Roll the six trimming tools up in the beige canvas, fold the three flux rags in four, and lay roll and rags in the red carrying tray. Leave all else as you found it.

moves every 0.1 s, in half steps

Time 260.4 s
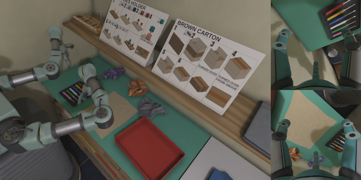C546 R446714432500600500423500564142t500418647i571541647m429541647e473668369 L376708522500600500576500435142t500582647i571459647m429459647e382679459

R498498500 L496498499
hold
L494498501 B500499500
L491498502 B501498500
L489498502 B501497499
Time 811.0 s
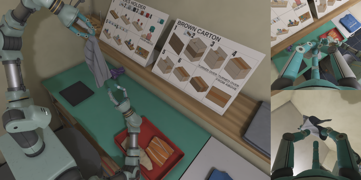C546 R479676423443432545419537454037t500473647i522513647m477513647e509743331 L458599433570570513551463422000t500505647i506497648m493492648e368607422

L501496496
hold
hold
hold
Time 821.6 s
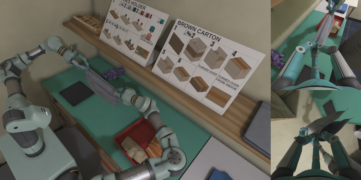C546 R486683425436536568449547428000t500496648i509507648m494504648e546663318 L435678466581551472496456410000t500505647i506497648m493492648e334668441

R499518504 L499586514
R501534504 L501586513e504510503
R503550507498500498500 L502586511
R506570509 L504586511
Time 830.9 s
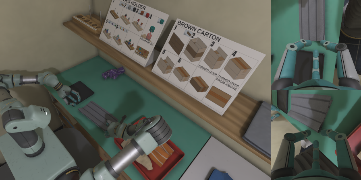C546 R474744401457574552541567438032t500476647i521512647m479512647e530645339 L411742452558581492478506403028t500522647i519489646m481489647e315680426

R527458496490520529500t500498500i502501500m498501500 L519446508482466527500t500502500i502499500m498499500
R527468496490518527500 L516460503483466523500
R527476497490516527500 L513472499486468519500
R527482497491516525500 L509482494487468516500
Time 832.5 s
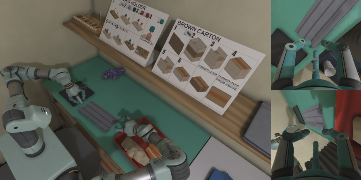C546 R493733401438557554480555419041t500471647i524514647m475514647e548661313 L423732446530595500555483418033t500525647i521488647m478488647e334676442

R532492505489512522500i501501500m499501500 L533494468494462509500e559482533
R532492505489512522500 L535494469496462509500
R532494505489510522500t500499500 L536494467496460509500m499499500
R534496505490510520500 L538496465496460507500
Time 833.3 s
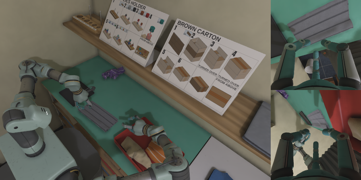C546 R504732404432548555459537417043t500471647i525515647m474515647e549668310 L435732435519598508586487451035t500525647i522487647m477487647e356672452

R523496505493506515500 L530496472501472504500
R512496502496504509500 L518496481502482502500
R504498501
L501498496500496500500
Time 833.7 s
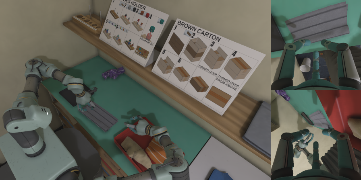C546 R506732404430545555455532417043t500471647i525515647m474515647e549670310 L438732433517598511591489460035t500525647i522487647m477487647e364671454

hold
hold
hold
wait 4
L510504484504494499500
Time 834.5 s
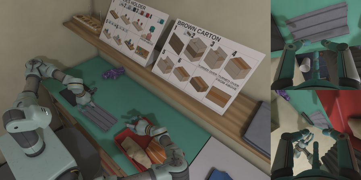C546 R506732405430545555455532417043t500471647i525515647m474515647e549670310 L438732433517598511591489460035t500525647i522487647m477487647e364671454

L523510466508486500500m501500499
L542518443516476499500
L556524428521468498500
L563528423523466499500
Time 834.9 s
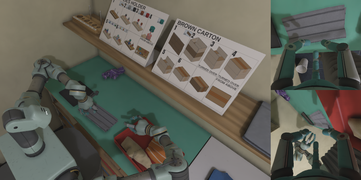C546 R506732405430546555455532417043t500471647i525515647m474515647e549670310 L443735426515597519595491470034t500525647i522487647m479487646e379671456

L563532425521468498500t500499500i499501500
L557532432517472497500m500501500
R498496498 L552532439515478497500m499500500
L546532448511484498500m501501500
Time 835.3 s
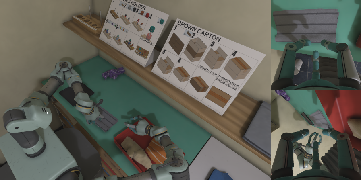C546 R506732404430545555455532417043t500471647i525515647m474515647e549670310 L453740415512594532599492485033t500524647i521488647m478488646e407673454

L540534457506490499500
L538534467504494499500
L536536473e558516477
L531536480e545508481
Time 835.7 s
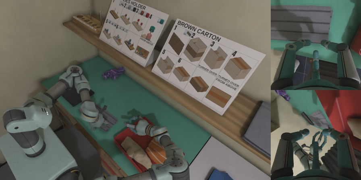C546 R507732404430545555455532417043t500471647i525515647m474515647e549670310 L460746409511593535599493490032t500524647i521488647m479488646e421677449

L526534485e531510486
L518532493e516516493
L511530498e507518497
L504528501e502518498
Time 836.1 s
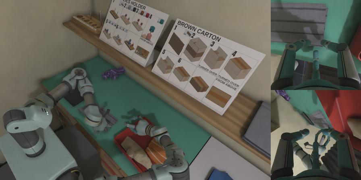C546 R507732404430545555455532417043t500471647i525515647m474515647e549670310 L464752408511593536599492490032t500524647i521488647m479488646e426679446

L500528500e502514498
L500522500e502504500
L500514500e502498500
L498506500e502496498
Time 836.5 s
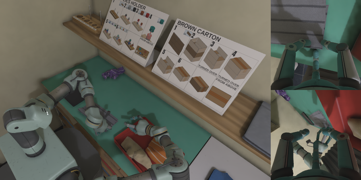C546 R507732404430545555455532417043t500471647i525515647m474515647e549670310 L464756408511593535599492490032t500524647i521488647m479488646e427680446

hold
hold
L498498500
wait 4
L496498499
hold
hold
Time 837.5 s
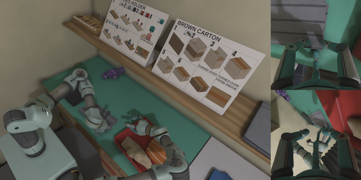C546 R507732404430545555455532417043t500471647i525515647m474515647e549670310 L464756408511593535599492489032t500524647i521488647m479488646e427680446

Lt500495500i496502500m504502500
hold
Lt500495500i496502500
Lt500495500i496503500m504502500
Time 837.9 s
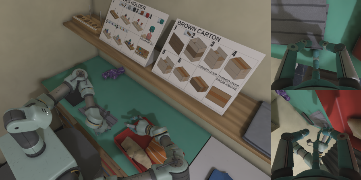C546 R507732404430545555455532417043t500471647i525515647m474515647e549670310 L464756408511593535599492489023t500519647i517490647m483490646e427680446

Lt500495500i496503500
Lt500495500i496503500m504502500
Lt500495500i495502500m504502500
Lt500495500i495502500m504502500
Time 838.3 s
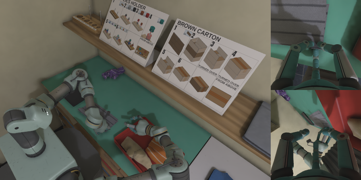C546 R507732404430545555455532417043t500471647i525515647m474515647e549670310 L464756408511593535599492490011t500512647i512493647m487492646e427680446

Lt500495500i495502500m504502500
Lt500495500i495503500m504503500
Lt500495500i495503500m504503500
Lt500494500i495503500m504503500
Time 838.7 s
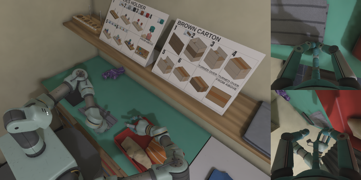C546 R507732404430545555455532417043t500471647i525515647m474515647e549670310 L464756408511593535599492490003t500508648i508496648m490494648e427680446

L498498500t500493499i494503499m505504499
Lt500493499i493504499m507505499
Lt500491495i490505494m509507494
Lt500480488i477512484m523515484
Lt500470480i467518471m533521472
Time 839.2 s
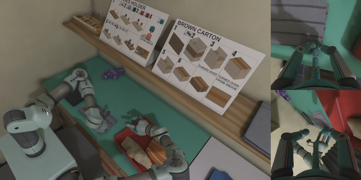C546 R507732404430545555455532417043t500471647i525515647m474515647e549670310 L464756408511593535599492489000t500506648i505497648m491493648e427680446

Lt500468478i465519467m536522468
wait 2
L498490502498500500500
L499480506495498497500
L500468510491496494500
L499460514489494492500
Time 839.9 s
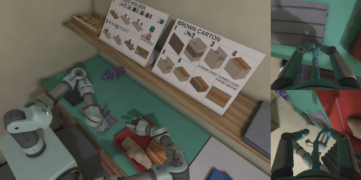C546 R507732404430545555455532417043t500471647i525515647m474515647e549670310 L464754409512594533599491491000t500505648i505497648m491492648e424679447

L501454516488494489500
L500450518486494489500
L500450520484494488500
L499450522484494488500
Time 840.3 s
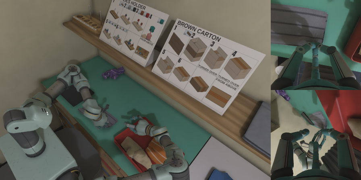C546 R507732404430545555455532417043t500471647i525515647m474515647e549670310 L465748411516595528599485494000t500505648i505497648m491492648e415676451

L499452522484494488500
L499452524484492487500
L501454527482492486500
L498454528482492486500
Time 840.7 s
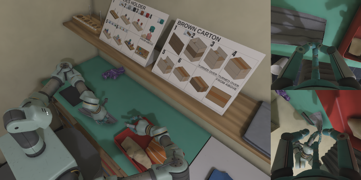C546 R506732404430545555455532417043t500471647i525515647m474515647e549670310 L465740415522596519597478501000t500505648i505497648m491492648e404674454

L498456530482492486500
L498456530482492486500
L498456530481492486500
L498456528481492486500
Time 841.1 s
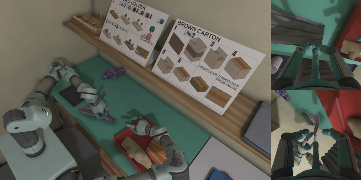C546 R506732404430545555455532417043t500471647i525515647m474515647e549670310 L465733420528595510595471508000t500505648i505497648m491492648e392674456

L499456526482492488500
R498498500 L499456524482492488500
R499498506495498503500 L499456522482492488500
R499496514490496508500 L499458522482492490500
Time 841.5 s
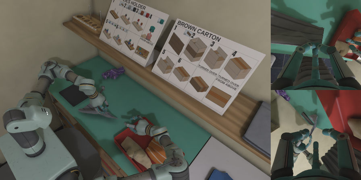C546 R506732405430545555455532417043t500471647i525515647m474515647e549670310 L465726424535594501593466515000t500505648i505497648m491492648e383675457

R499494524483494513500 L499458522484492490500
R499494533478494518500e477498573 L499458522483494492500
R499494543473492521500e469508588 L500458520483494492500
R500492547470490524500e464524595 L500458518483494492500
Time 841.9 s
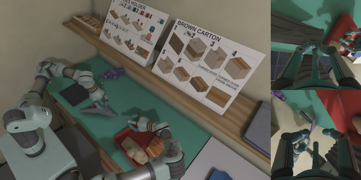C546 R506732409424545547456518412043t500471647i525515647m474515647e546670320 L466719428539592493590463522000t500505648i505497648m491492648e378675456

R499492543473490523500e465534581 L501464515485494495500
R499494535478492518500e469538569 L500472510489496496500
R498494520487496512500 L501480504
L500488500
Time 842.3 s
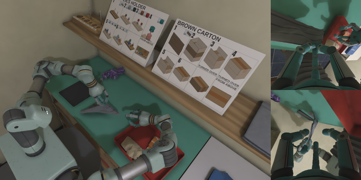C546 R506731416417541538459501409043t500471647i525515647m474515647e542674331 L466715430542590488589463527000t500505648i505497648m491492648e375674456

R498496500498500502500
hold
hold
hold
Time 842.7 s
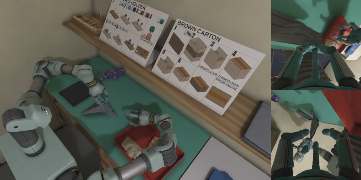C546 R506731416417541537459500409043t500471647i525515647m474515647e541675332 L466714430542590488589463528000t500505648i505497648m491492648e375674456

hold
hold
L501498496
hold
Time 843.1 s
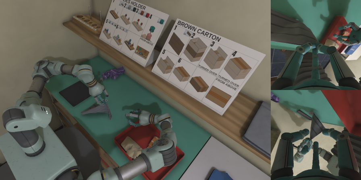C546 R506731416417541537459500409043t500471647i525515647m474515647e541675332 L466714430542590488589463528000t500505648i505497648m491492648e375674456

hold
L501496496
hold
hold
